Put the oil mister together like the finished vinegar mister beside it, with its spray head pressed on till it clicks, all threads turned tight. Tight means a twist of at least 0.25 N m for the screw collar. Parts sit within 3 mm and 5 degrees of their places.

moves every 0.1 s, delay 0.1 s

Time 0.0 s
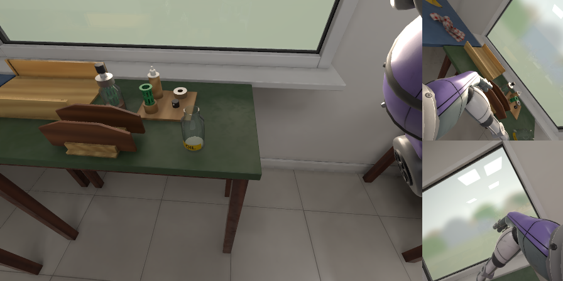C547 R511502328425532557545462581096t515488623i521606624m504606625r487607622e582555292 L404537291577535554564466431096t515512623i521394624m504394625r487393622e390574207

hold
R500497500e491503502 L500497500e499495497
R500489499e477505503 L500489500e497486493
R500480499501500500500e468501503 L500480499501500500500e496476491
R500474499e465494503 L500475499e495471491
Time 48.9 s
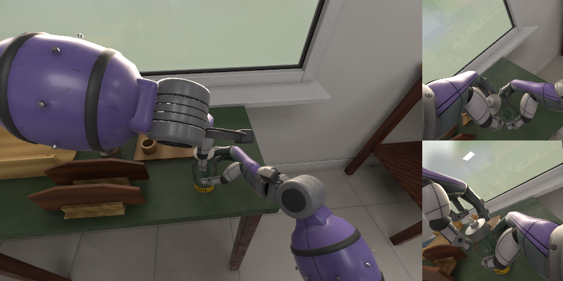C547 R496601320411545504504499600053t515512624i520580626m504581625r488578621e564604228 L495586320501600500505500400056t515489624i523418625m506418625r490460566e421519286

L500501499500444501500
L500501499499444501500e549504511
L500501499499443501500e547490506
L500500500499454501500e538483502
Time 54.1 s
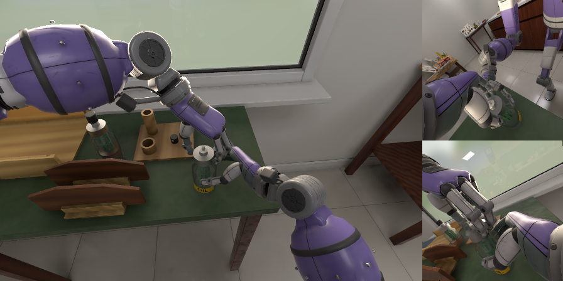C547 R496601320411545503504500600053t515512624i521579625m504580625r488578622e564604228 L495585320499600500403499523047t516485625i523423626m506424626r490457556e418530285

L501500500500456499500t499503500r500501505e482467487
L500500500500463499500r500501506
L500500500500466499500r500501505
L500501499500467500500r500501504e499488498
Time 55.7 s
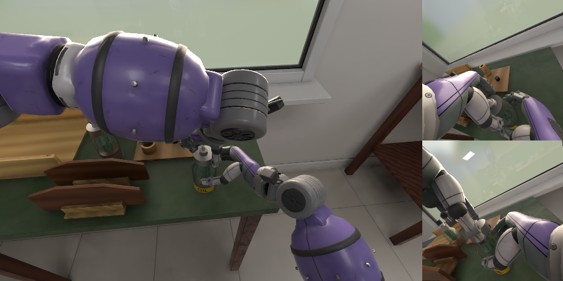C547 R496600320411545503504500600053t515512624i521579625m504580625r488578622e565604228 L495585320501600500571499429057t515489625i523418626m506417625r490460566e438522291

L500500499500466501500
hold
hold
hold
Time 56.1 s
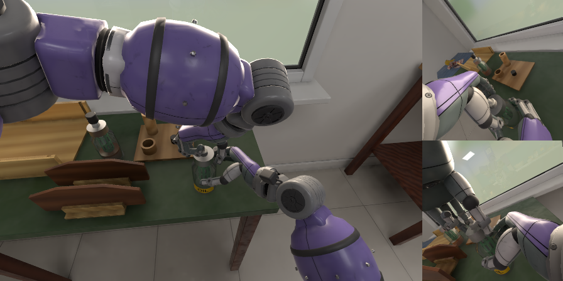C547 R496601320411545503504500600053t515512624i521579625m504580625r488578622e565604228 L495586320500600500592500462057t515489625i523418626m506417625r490460566e449518292

Lt500498500i500502500m500503500
Lt500495500i500505500m500505500
Lm500505500
Lt500495500i500505500m500505500
Lt500496500i500506500m500505500
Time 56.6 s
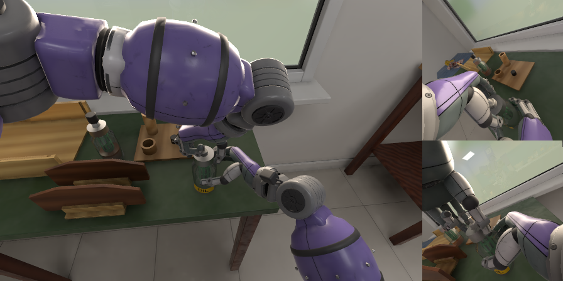C547 R496601320411545503504500600053t515512624i521579625m504580625r488578622e565604228 L495586320500600500592500461049t515486625i523422626m506422626r490460566e449518292

Lt500496500i500506500m500505500
Lt500496500i500501500m500505500
Lt500496499i500503499m500502499
Lt501487498i500508498m500505498r500500497
L500500500t501480496i499512498m500509497
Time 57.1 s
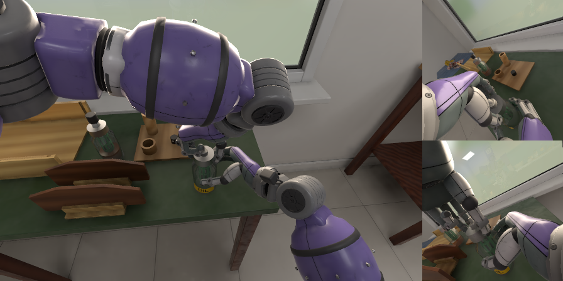C547 R496601320411545503504500600053t515512624i521579625m504580625r488578622e565604228 L495586320500600500592500461042t515483625i524425626m506426626r490460566e449518292

L500500500500502500500t501478495i499512498m500510497r500500497e502497500
Rt502542487m499488498r500494499 L500500501500518500500t501478495i498512498r500500497e490490498
L500500501500538500500i498512497r500500497
L500500501500549500500m500510497r500500497
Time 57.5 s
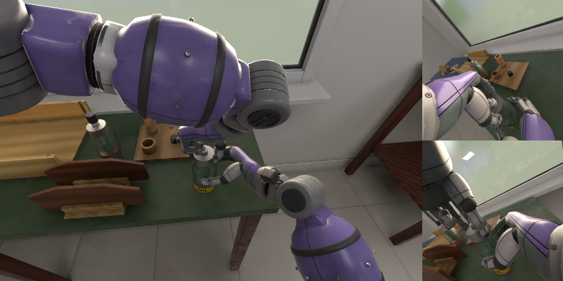C547 R496601320411545504504500600053t515512624i521579625m504581625r488578622e564604228 L495586320500600500584500445040t515481624i524426626m506427625r490459562e448516292

L500500501500550500500r500500497e465488492
L500500501500551500500
L501500500500551500500t502478495r500499497e458493487
L500500500500551500500
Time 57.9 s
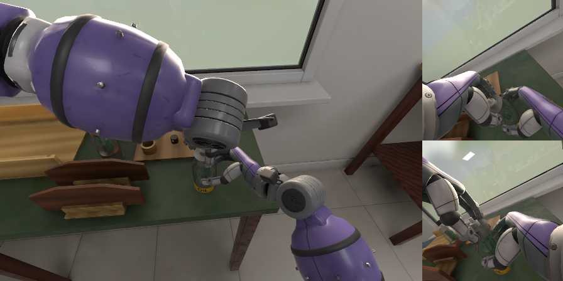C547 R496601321411545504504499600053t515512624i521579625m503581625r488578622e565604228 L495586320500600500526500404040t515481624i523426625m506427625r490459559e433511289

L500500500500552500500e458496482
L501500500499552499500r500499499
L501500499499551499500e473493484
L501501499500543499500e489487490
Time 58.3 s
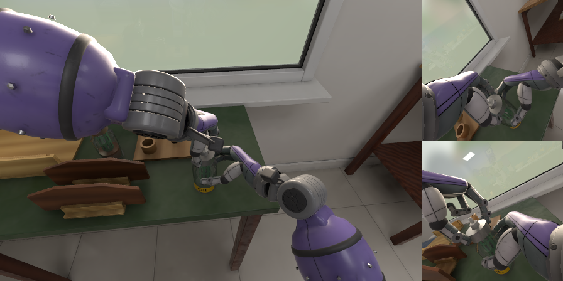C547 R496600320411545504504499600053t515512624i521579625m503581625r488578622e565604228 L495585320499600499454499411040t515481624i523426625m506427625r490458556e417509282

L501501500500535499500
L501500500499529499500
L501500500500529500500e495510500
L501500500500529500500e487534502
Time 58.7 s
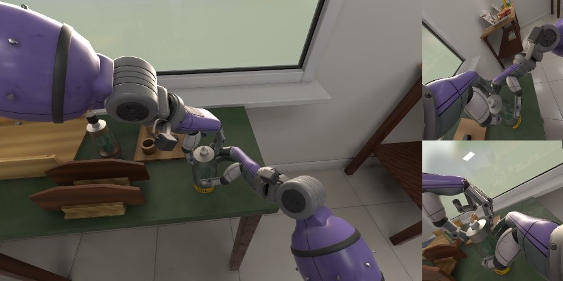C547 R496601320411545504504499600053t515512624i521579625m503580625r488578622e565604228 L495586320500600500417499444040t515481624i523426625m506427625r490458556e414505279

L500500500500531500500e486551503
L500500500500533499500e494550504
L500501499500540500500
L500501500500548500500
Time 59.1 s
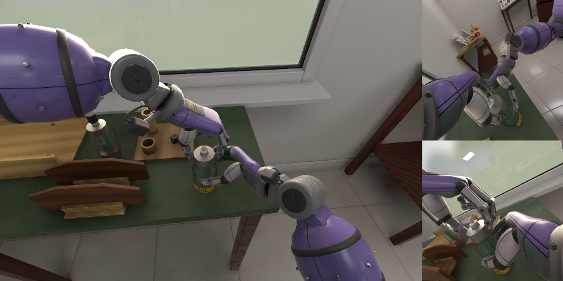C547 R496601320411545504504499600053t515512624i521579625m503580625r488578622e565604228 L496586320500600500401500487040t515481624i523426625m506427625r490458556e410522280

L500501499500551500500
L500501499500548500500
L500500499500531500500
L500500499500513500500
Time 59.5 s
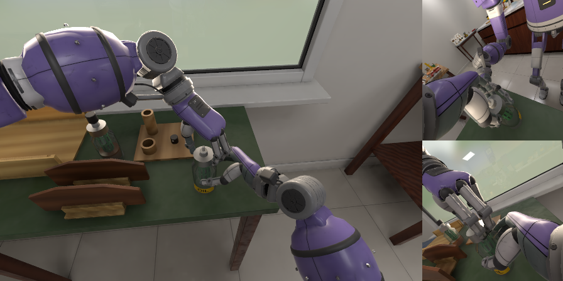C547 R496601320411545504504499600053t515512624i521579625m503580625r488577622e564604228 L496586320500600500415500552040t515481624i523427625m506427625r490458556e421532286

hold
hold
L500500500500500501500t502483497i499509499m500507498r500499500
L500499500t501494499i500503499m500503499r500499500
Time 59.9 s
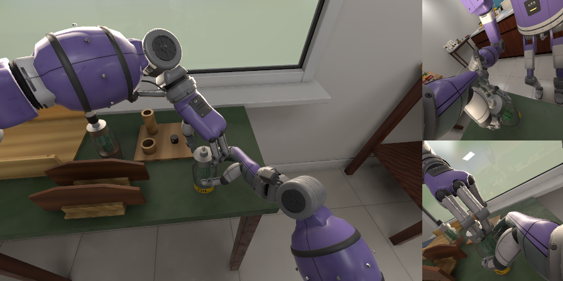C547 R496601320411545504504499600053t515512624i521579625m503580625r488577622e565604228 L496586320501600500417501556040t515481624i523427625m506427625r490458556e424533287

Lt500501500i500499500m500499500r500501500
L500498500501496501500t500501500r500501500e496494499
L499499500501479501500t500501500i500498500m500498500
L499500501500460501500t500501500i500497500m500497500e468489486
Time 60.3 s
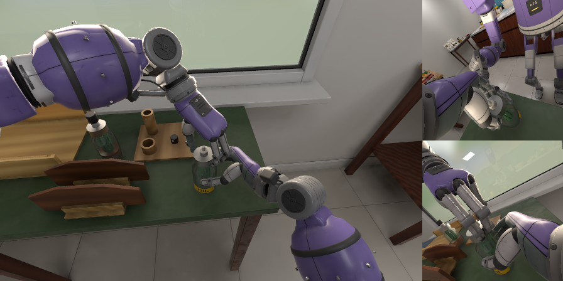C547 R496601320411545504504499600053t515512624i521579625m503580625r488578622e565604228 L496585320500600500415500553044t514484624i523426625m506426625r490458556e424532287

L499500501500450500500t501505500i500494500m500494500r500500501
L500500501501449499500i500494500m500493500r500501505e470475483
L500500500501456499500r500502506e482465487
L500500500500462499500t500501500r500502506
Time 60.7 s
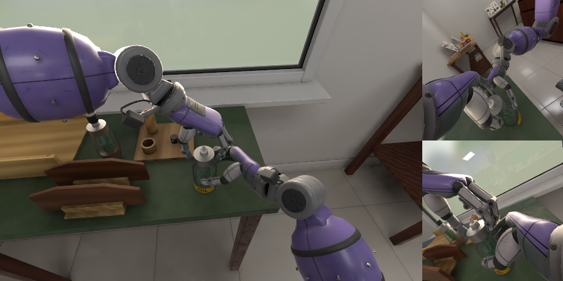C547 R496601320411545504504499600053t515512624i521579625m503580625r488578622e565604228 L496586320499600500401499487054t515488624i523419625m506419625r490459559e412525281

Rt501542488m501488498 L500500500500466499500i500499500r500501505
Re500501500 L500501499500467499500e499488497
Re500501501 L500500499500467500500e496510499
L499500501500465500500e498521502
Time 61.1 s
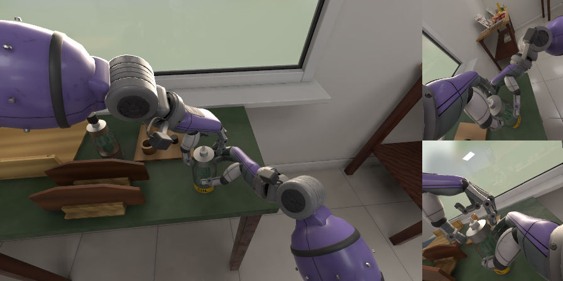C547 R496601320411545504504499600053t515512624i521579625m504581626r488578622e565604228 L495586320500600499419499441056t515489624i523418625m506418625r490460565e410514279

L500500502501459500500r500500501
L500500501501453500500
L501500501500449500500
L500500501500449500500e536504519
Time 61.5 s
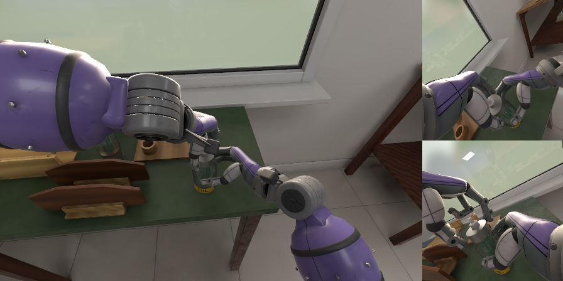C547 R496601321411545504504499600053t515512624i521579625m504581626r488578622e565604228 L495586320500600500468500405056t515489624i523418625m506418625r490460566e412522282

L500501500500448500500e543500519
L500501500500447501500e548498518
L500501500500449501500
L500501499499450502500e544502511
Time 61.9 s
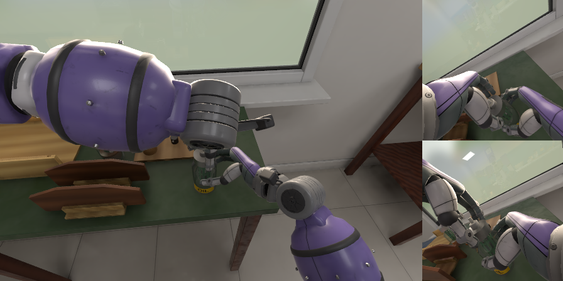C547 R496601320411545504504499600053t515512624i521579625m504581626r488578622e565604228 L495586320501600500541500409056t515489624i523418625m506418625r490460566e429522289

L500501499499449501500e546485507
L500501499499450501500e545480504
L500500500500466501500e529486501
hold
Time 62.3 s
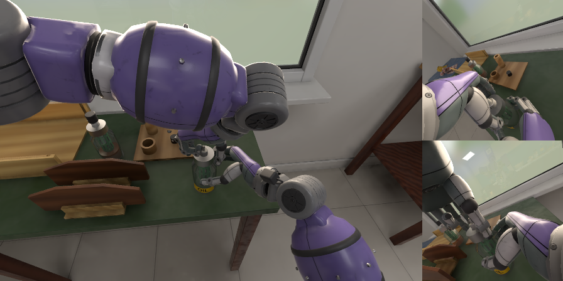C547 R496601320411545504504500600053t515512624i521579625m504581626r488578622e564604228 L495586320501600500590500457056t515489624i523418625m506418625r490460566e446519292

hold
hold
L500500500499500500500t500498500i500502500m500502500
Lt500495500i500505500m500505500
L500500500
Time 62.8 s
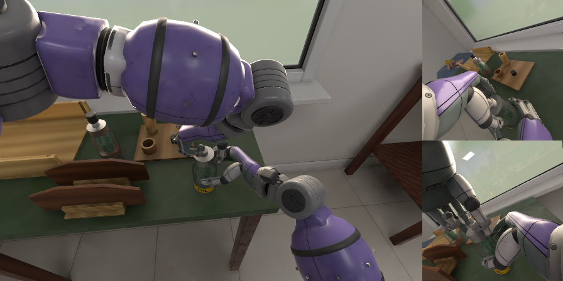C547 R496601320411545504504500600053t515512624i521579625m504581626r488578622e565604228 L495586320500600500592500462056t515489624i523418625m506418625r490460566e449518292

Lt500495500i500505500m500505500
Lt500496500i500505500m500505500
Lt500496500i500505500m500505500
Lt500501500i500505500m500505500
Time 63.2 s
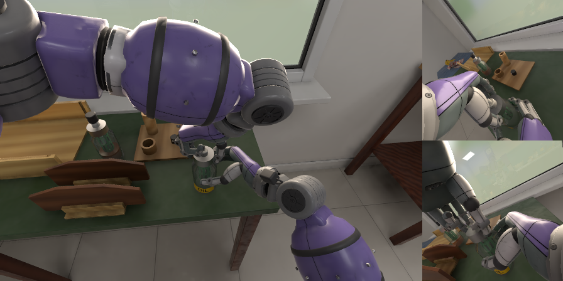C547 R496601320411545504504500600053t515512624i521579625m504581626r488578622e565604228 L495586320500600500592500462045t515484625i523425625m506424625r490460566e449518292

Li500499500m500502500
Lt501486498i500506499m500505498r500499499
Lt502470493i499513497m500511496r500500497
L500500500500502500500t504459487i498520495m499518493
L500500501500519500500t504462487m499518493r500500497
